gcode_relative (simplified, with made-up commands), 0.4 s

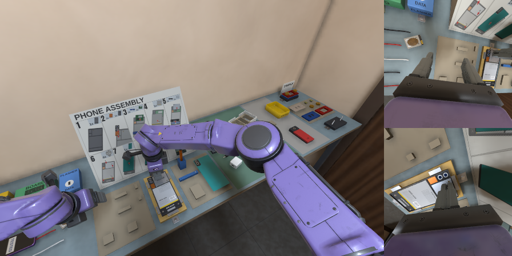R 564 20 833, 0 0 -100, 100 6 0, 4. L 456 224 909, 49 -3 -87, 22 -96 15, 70. Base. Camera 132 -19 1449, 73 -17 -66, -22 -97 0

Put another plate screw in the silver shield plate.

T1 G91 G1 X-2.6 Y-1.9 Z-1.3 A0.0 B0.0 C0.0 S5.6
